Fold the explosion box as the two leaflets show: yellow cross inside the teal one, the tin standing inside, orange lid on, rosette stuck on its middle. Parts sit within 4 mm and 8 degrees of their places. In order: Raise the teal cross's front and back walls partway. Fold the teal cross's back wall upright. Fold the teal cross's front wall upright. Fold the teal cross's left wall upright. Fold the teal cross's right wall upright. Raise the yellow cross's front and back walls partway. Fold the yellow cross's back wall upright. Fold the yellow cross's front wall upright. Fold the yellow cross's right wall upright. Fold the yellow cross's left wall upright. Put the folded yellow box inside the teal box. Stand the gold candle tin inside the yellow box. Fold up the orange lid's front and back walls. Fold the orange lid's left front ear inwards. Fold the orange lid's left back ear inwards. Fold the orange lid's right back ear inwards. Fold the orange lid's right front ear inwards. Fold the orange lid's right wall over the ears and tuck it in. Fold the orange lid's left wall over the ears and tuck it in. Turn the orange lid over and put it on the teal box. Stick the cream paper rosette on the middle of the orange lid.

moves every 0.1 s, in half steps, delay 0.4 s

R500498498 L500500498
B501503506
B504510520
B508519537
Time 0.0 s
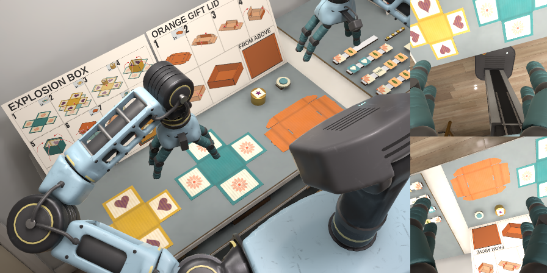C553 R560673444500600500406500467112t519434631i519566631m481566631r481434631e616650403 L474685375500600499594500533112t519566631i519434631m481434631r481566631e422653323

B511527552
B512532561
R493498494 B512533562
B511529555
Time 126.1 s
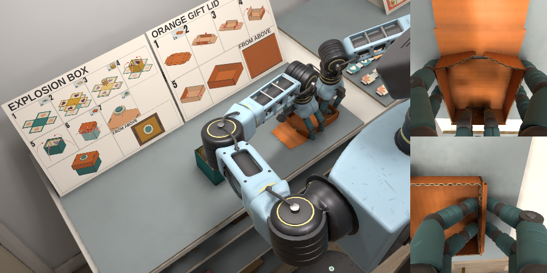C553 R573751461508600506579490561003t518494630i519513631m481512631r481493630e641671457 L554750446516598512440500580094t519556633i519446634m481448633r481555634e496685382

R516436510491500510500t500487500i500511500m500511500r500489500
R530448520494500507500t500482500i500517500m500516500r500483500
R533480523t500485500i500513500m500513499
R525508517t500493500i500504500m500505499r500492500
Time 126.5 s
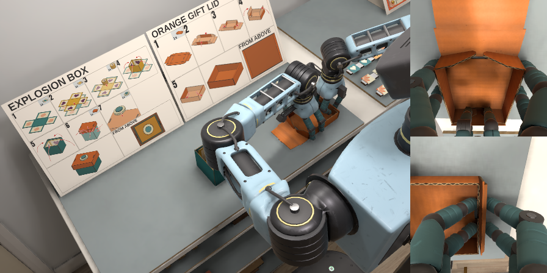C553 R574749461503600502579496561009t518490631i519515631m481515631r481489631e645671456 L554750446516598512440500580094t519556633i519446634m481448633r481555634e495685382

R511518507500500500500i500498500m500499500
hold
R500498498
R500482498
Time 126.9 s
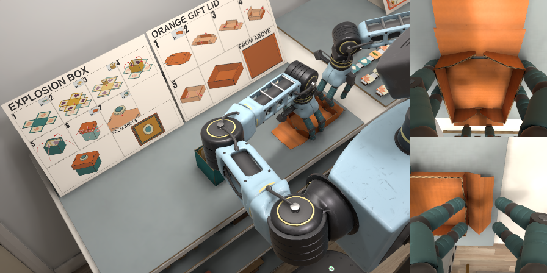C553 R578743465500600499579500561039t518474631i519529631m481528631r481474631e651669453 L554750446516598512440500580094t519556633i519446634m481448633r481555634e495685382

R500474498500514500500
R500476498500538500500
R500482498500560500500
R500488498500572498500e500492502
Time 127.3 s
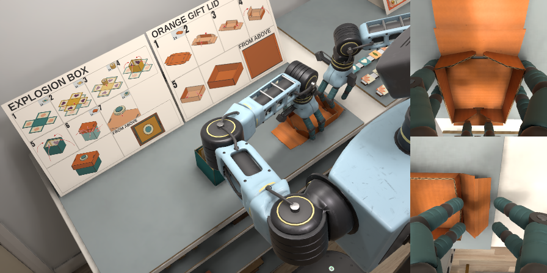C553 R579744465500600500579500561036t518474631i519526631m481526631r481474631e651669453 L554750446516598512440500580094t519556633i519446634m481448633r481555634e495685382

R500490498500578498500
R500490500500580500500
R500490498500580500500 Lt501489502i499518502m499521501r499479502
R502490499500578500500 Li499518502m499521501r499479502
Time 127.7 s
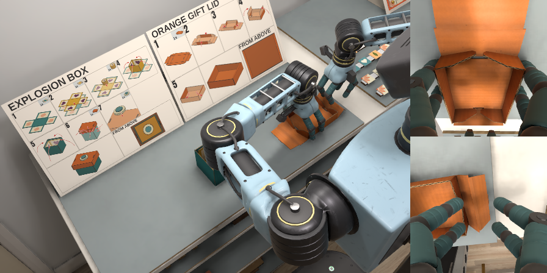C553 R579741465500600500593500537035t518474631i519526631m481526631r481474631e652669453 L554750446516598512440500580094t519556633i519446634m481448633r481555634e495685382

R500492498500564500500 Li499518502m499521501r499479502
R500494498500540500500 Li499518502m499521501r499479502
Li499518502m499521501r499479502
R500498498500506498500 Li499518502m499521501r499479502
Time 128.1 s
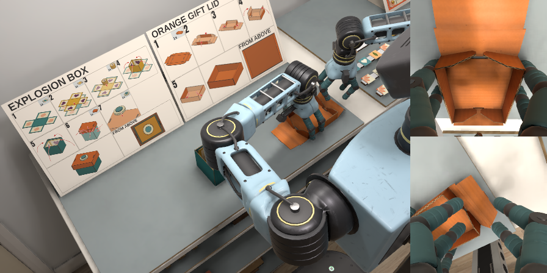C553 R579739465500600499600500493035t518474631i519526631m481526631r481474631e653668453 L554750446516598512440500580094t519556633i519446634m481448633r481555634e495685382

Li499518502m499521501r499479502
hold
R500498498501498502500t500505500i500494500m500495500r500505500
R506498501498486514500t500510500i500490500r500510500 L500496498
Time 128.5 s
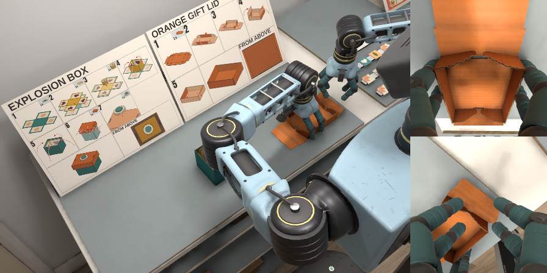C553 R579739466500600499597500475035t518474631i519526631m481526631r481474631e653668453 L554750446516598512440500580094t519556633i519446634m481448633r481555634e495685382

R515498506496472526500i500495500m500495500 L500492498
R520498511494460533500t500504500i500495500m500495500r500504500 L500490498502500500500
R523498514495456538500t500502500i500497500m500495500r500503500 L501488496
R523498514494454540500t500501500i500496499m500497499 L499486496
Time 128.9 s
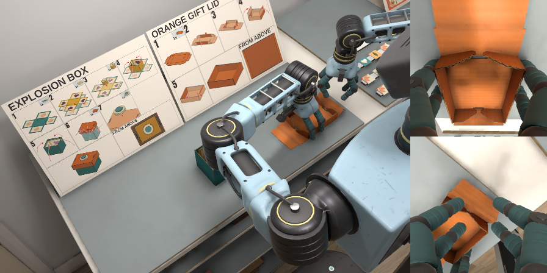C553 R579739466498600500597501477027t518478631i519522631m481523631r481478631e654668452 L554750446516598512440500580094t519556633i519446634m481448633r481555634e495685382

R523496514494454542500t500507498i500490497m500491497r500509497 L499486496
R523498514492454541500t500502500i500496499m500495499r500503500 L499486498
R521498514492454539500t500506498i500491497m500490497r500509497 L499488498
R521498516494454540500t500497502i500504502m500502502r500496502 L500488498
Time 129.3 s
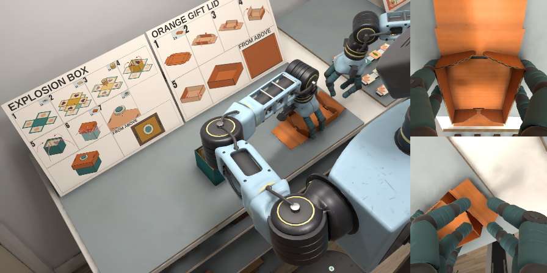C553 R582739468479598493598521500017t518484631i519517631m481518631r481484631e664669446 L554748446516598513440499580094t519556633i519446634m481448633r481555634e495684382

R521498516494454540500t500497501 L500488498
R521498516494454540500i500506502 L499486498
R521500514494456540500m500503501r500497501 L499482498
R518504511495462534500 L499458498
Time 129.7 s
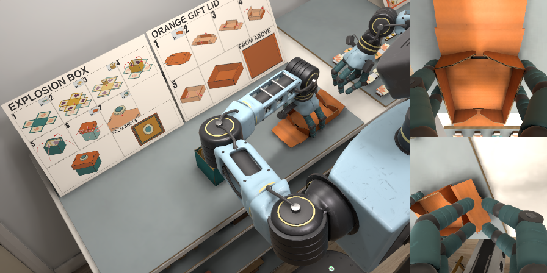C553 R586738470461590480588543523005t518488630i519510629m481510629r481490629e669670441 L554746446516598513440499580094t519556633i519446634m481448633r481555634e495683382

R512508509495470528500 L499430498
R507512504497480518500 L499400496
R500514498 L501382496
R489516487 L501374496
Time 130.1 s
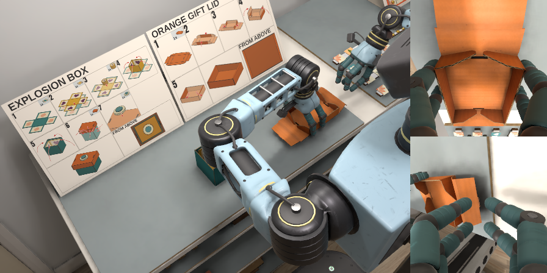C553 R589738473449579466568561540015t518484631i519515631m481515631r481485631e669671441 L554743446516598513440499580094t519556633i519446634m481448633r481555634e494682382

R475516477 L501380496
R447512458500500498500 L501412496
R427506444 L501448496
R436502451e481500516
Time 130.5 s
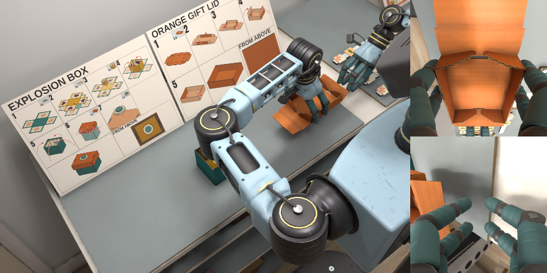C553 R589741473446574460559567545015t518484631i519516631m481515631r481485631e667672443 L554725447516598513440499580094t519556633i519446634m481448633r481555634e493674383

hold
R487498486
hold
hold
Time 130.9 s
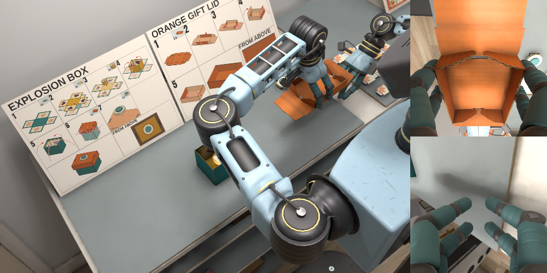C553 R580743466447575460560566545015t518484631i519516631m481515631r481485631e665672445 L554714446516598513440499580094t519556633i519446634m481448633r481555634e493669383

hold
R500494498 L499542498498500501500
R502492499 L500586498497500505500
R508492502 L500620498
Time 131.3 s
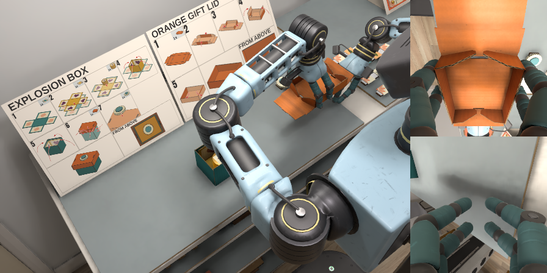C553 R578743465447575460560566545015t518484631i519516631m481515631r481485631e665672445 L554714446516598513440499580094t519556633i519446634m481448633r481555634e493669384

R511494505 L502624499
L501590496
hold
L499516496500500500500
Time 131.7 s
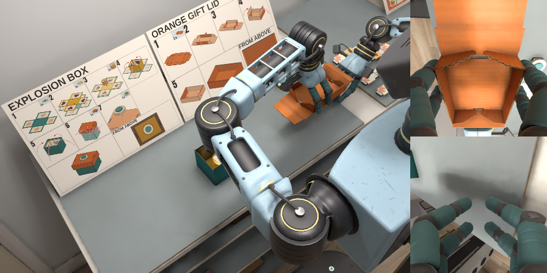C553 R579742465447575460559566545015t518484631i519516631m481515631r481485631e665672445 L554725447514598511440499580094t519556633i519446634m481448633r481555634e494673384

hold
hold
hold
R500512498491500512500 L499526498
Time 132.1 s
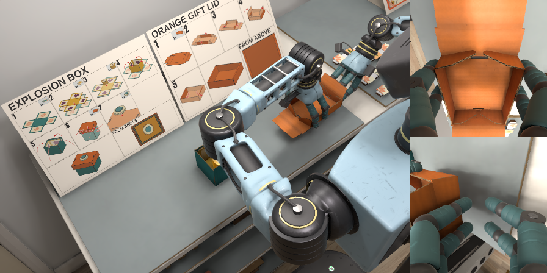C553 R580742466447575460559567545015t518485631i519516631m481515631r481485631e666672444 L554736447514598511440499580094t519556633i519446634m481448633r481555634e495678383

R500522498481500524500 L499550498
R497524495475500533500 L499562498
R493516494475500535500 L500558498
R488506491480500530500 L499544496
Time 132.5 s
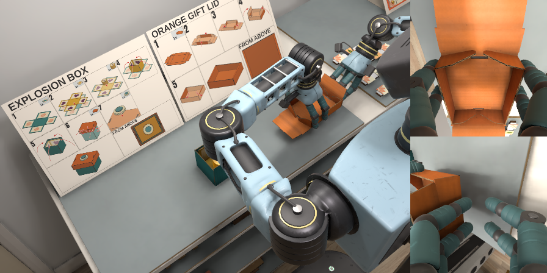C553 R580742466446574459559568544015t518485631i519516631m481515631r481485631e665672444 L554737447514598511440499580094t519556633i519446634m481448633r481555634e495679384

R483500485486500521500 L499532496
R480500482493502513500 L499520496
R478500480497500503500 L501512496
R482502483509500490500t500498501 L500506498
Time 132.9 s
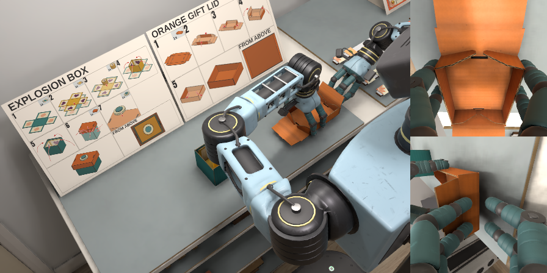C553 R579745465434556450545583534015t518485631i519516631m481516631r481485631e663676446 L554747447514598511440500580094t519556633i519446634m481448633r481555634e497683383

R487502486519500476500
R490500489525500465500
R490500491531500460500
R490500491531500460500
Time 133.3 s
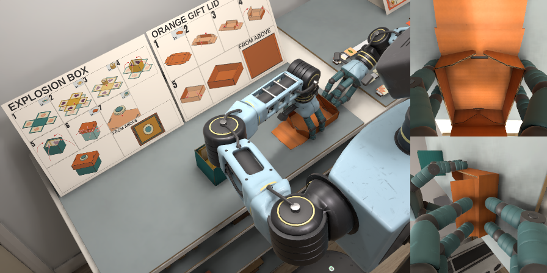C553 R575745463432552448542585532015t518485631i519516631m481516631r481485631e662677447 L554750446514598511440499580094t519556633i519446634m481448633r481555634e497684383

R491502494531500460500
R491502494531500460500e484478514
R491504494531500458500
R492506492531500458500
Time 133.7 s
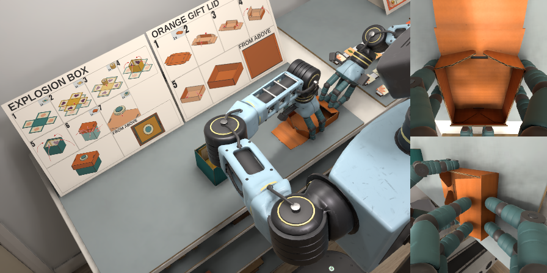C553 R574746461445572458558569544016t518484631i519516631m481516631r481484631e663674446 L554750447513599511440500580094t519556633i519446634m481448633r481555634e497684383

R492508492531500458500
R492510492533500461500
R493510494533500461500t501501499
R493512494533500461500
